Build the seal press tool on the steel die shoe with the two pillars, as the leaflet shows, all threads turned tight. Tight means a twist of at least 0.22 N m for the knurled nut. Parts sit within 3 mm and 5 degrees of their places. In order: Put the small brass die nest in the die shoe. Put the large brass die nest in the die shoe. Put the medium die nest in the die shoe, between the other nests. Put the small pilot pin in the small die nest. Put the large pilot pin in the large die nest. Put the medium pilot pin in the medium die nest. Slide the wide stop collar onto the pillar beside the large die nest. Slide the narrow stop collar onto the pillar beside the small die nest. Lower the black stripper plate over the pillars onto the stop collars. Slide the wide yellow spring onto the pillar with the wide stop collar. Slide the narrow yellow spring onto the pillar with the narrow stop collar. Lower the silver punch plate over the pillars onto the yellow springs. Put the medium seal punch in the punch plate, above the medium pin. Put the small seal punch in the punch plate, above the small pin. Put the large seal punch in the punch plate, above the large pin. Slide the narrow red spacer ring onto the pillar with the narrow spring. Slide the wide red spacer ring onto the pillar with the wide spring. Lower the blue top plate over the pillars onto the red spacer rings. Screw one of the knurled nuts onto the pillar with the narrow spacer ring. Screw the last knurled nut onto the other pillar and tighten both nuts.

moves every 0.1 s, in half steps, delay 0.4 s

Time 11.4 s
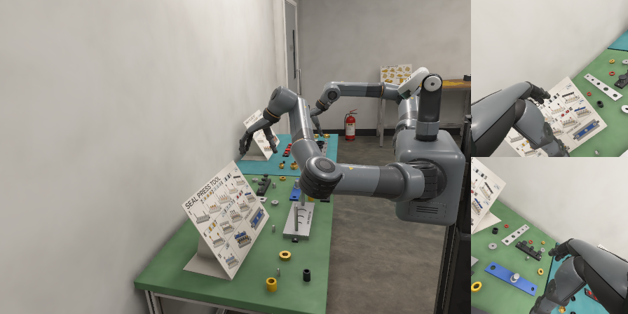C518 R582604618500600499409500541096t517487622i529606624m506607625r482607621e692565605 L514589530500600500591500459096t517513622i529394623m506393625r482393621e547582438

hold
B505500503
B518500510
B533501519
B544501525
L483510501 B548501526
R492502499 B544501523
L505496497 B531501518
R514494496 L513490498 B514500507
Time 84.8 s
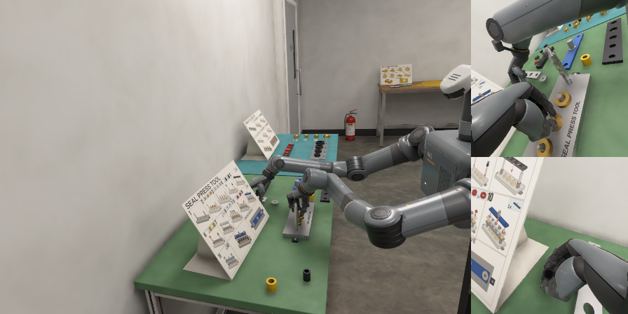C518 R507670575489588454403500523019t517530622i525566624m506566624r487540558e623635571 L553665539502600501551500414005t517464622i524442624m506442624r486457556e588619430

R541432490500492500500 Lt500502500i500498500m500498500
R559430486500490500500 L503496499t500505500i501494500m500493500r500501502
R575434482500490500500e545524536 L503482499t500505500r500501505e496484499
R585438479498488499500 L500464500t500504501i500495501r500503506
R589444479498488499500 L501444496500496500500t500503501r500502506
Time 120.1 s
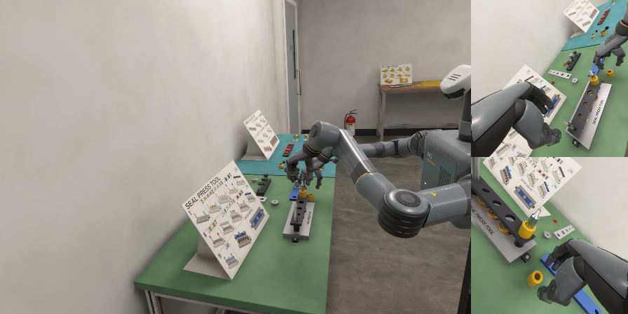C518 R577661588501600499400501508043t517517624i526577625m506577625r487540567e688629605 L548616506500600500570500428041t517482623i526425624m506424624r487460566e589597406

L479518403498484499500
L482524412500486500500
L486526428500488500500
L490528455498490499500
L494526481498494499500
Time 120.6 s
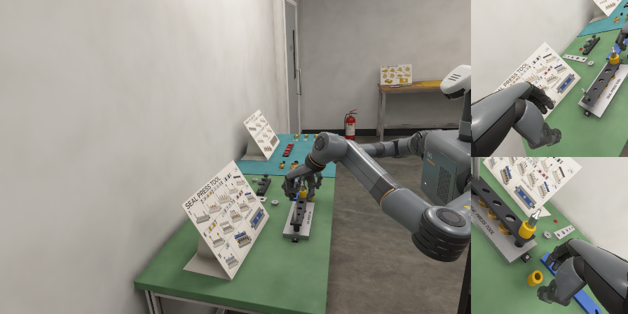C518 R577661588501600499400501508043t517517624i526577625m506577625r487540567e688629605 L542619478500600500581500441041t517482623i526425624m506424624r487460566e600598386

L497520495
L499514497
L501506498
hold
hold
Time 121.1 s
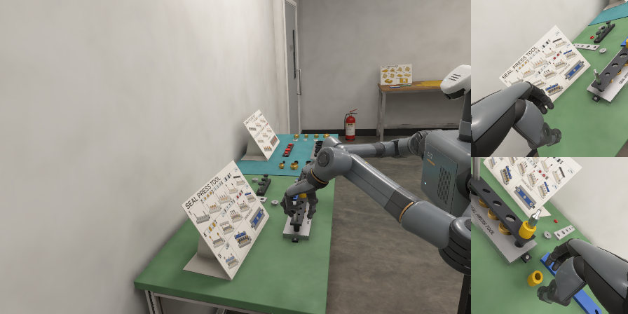C518 R576661588501600499400501508043t517517624i526577625m506577625r487540567e688629605 L539626467501600500585499447041t517482623i526425624m506424624r487460566e606600379

L500500500
R501502498
R497516489502500501500
R496532480
R496536486
R497536495t500503500i500497500m500497500
R500526500t500509500i499491500m500492500
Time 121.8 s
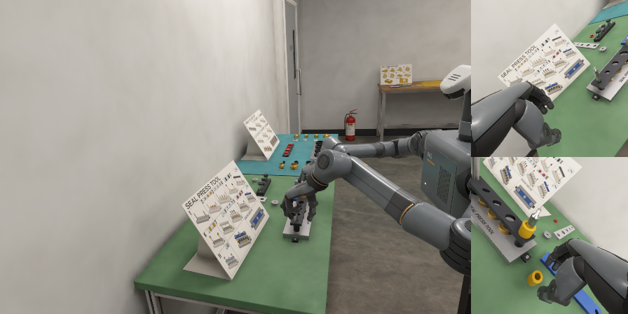C518 R577662588501600499400501508043t517517624i526577625m506577625r487540567e688629605 L539626467500600499585499447041t517482623i526425624m506424624r487460566e606600379

R502512501t500512500i499488500m500488500
Rt500502500i500498500m500499500
Rt501511497i500494498m500495498r500500498
Rt500503500i500496500m500495500r500500499
Rm500496500r500500501
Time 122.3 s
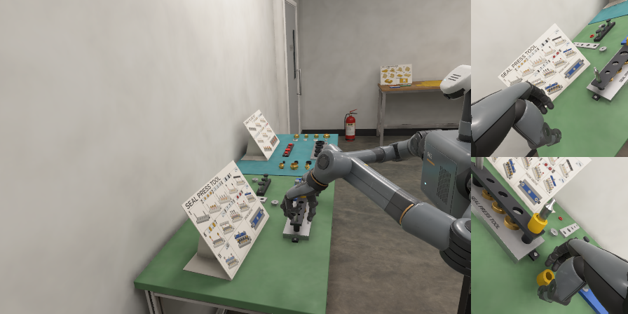C518 R576670585500600500400501508032t517523624i526571625m506571625r487540567e688632603 L539627467501600499585499447041t517482623i526425624m506424624r487460566e606600379

Rt500505499i500498499m500499499r500501500
Rt502518494i500494497m500495497r500500497
Rt503526490i499490496m500491495
Ri499488497m500489496r500500497
Rt503523491i499487496m500488495r500500497
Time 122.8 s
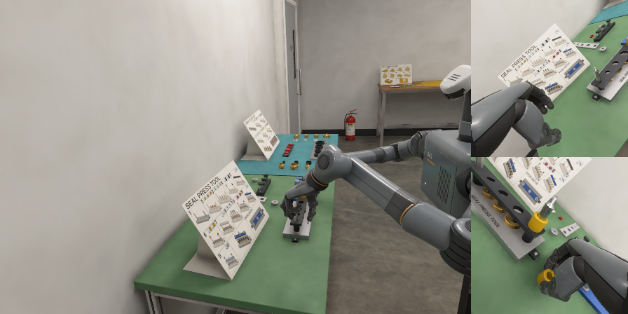C518 R576670585500600500400500508022t517527624i525565625m506566625r487540567e688632603 L539626467501600499585499447041t517482623i526425624m506424624r487460566e606600379

Rr500500497
R500496500r500500497
R500482500r500500497
R501466498499498502500
R503448490500494500500r500501498
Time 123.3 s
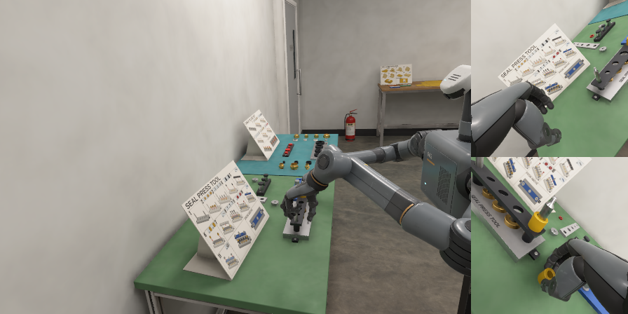C518 R576670585500600500400500508019t517532622i525566624m506567624r487540562e688632603 L539627467501600499585499447041t517482623i526425624m506424624r487460566e606600379

R508434482500492500500
R514422464500490500500
R519420447500488500500r500501499
R521422429500486500500
R517428417501486498500
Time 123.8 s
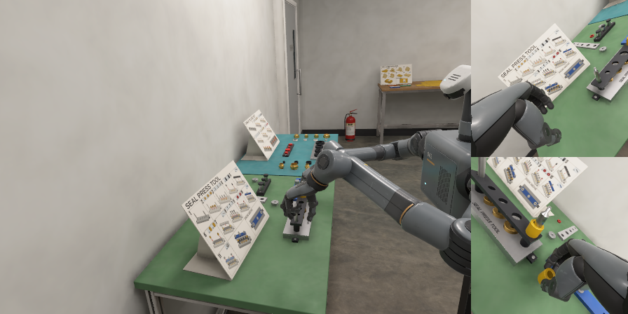C518 R576661584500600500400500505019t517531622i525566624m506567624r487541558e687629605 L539626467501600499585499447041t517482623i526425624m506424624r487460566e606600379

R509440408501486498500
R500446403500486500500
R488452401498486499500
R475458402498486499500
R462466403498486499500
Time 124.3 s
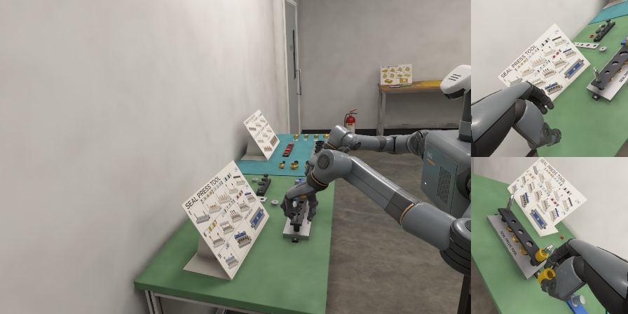C518 R581643569500600500400500495019t517531622i525566624m506567624r487542557e683623607 L540626467500600499585499447041t517482623i526425624m506424624r487460566e606600379

R451472404500486500500
R439478409499486502500
R429482414497486501500
R422490424497486501500
R417498433499486502500
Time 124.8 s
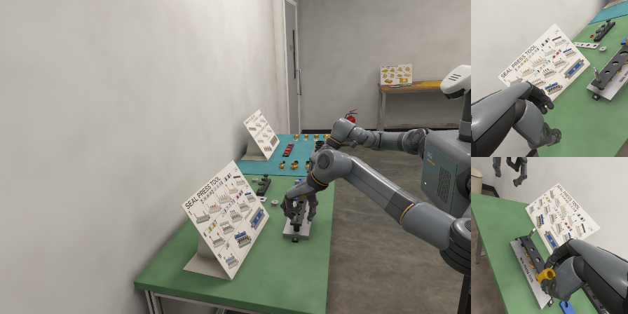C518 R575630540501600501402501480019t517531622i525566624m506567624r487542557e653617605 L540626467500600499585499447041t517482623i526425624m506424624r487460566e606600379

R421506447499488502500
R431510461497490501500
R454518479497492501500
R475524492
R490520499
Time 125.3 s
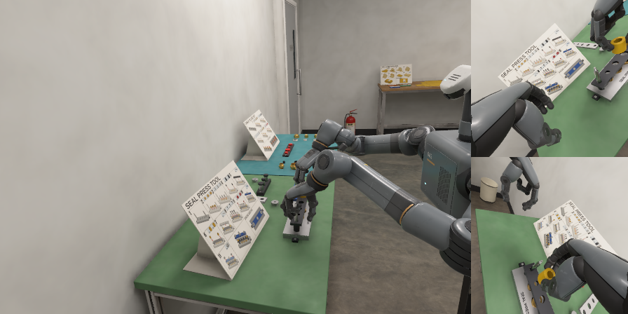C518 R555627519501600501405501468019t517531622i525566624m506567624r487542557e628616590 L539627467500600499585499447041t517482623i526425624m506424624r487460566e606600379

R494512500499500502500
R496506499
R498504499
hold
hold
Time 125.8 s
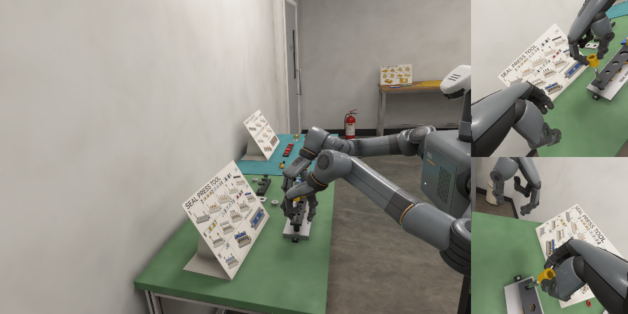C518 R546631515500600501407500464019t517531622i525566624m506567624r486542557e625618586 L539626467500600499585499447041t517482623i526425624m506424624r487460566e606600379

hold
R501508503496500499500
R501516504492500498500
R499522504
R499522502
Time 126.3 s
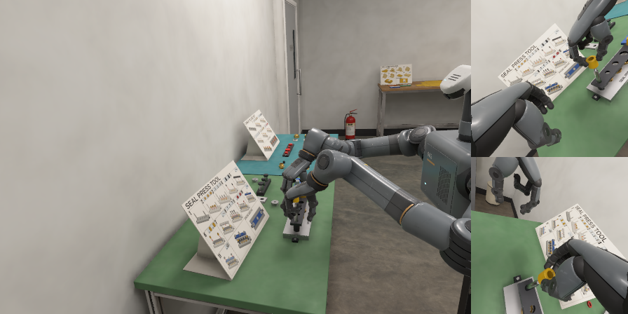C518 R545632515500600501407500463019t517531622i525566624m506567624r486542557e625618586 L539626467501600499585499447041t517482623i526425624m506424624r487460566e606600379

R500524500
R501524498
R500526500
R502528501
R500536500
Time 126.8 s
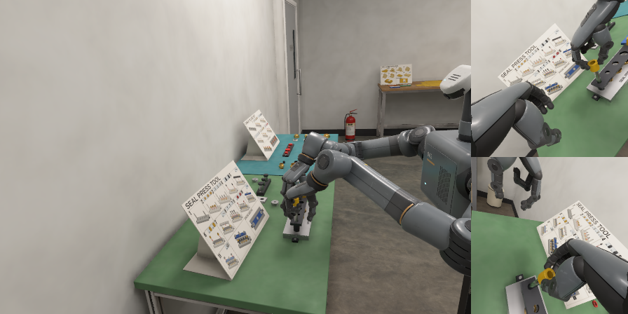C518 R545638515501600497407500463019t517531622i525566624m506567624r487542557e627621587 L539627467501600499585499447041t517482623i526425624m506424624r487460566e606600379

R500542500
R500544500
R500540500
R500534500
R500524500
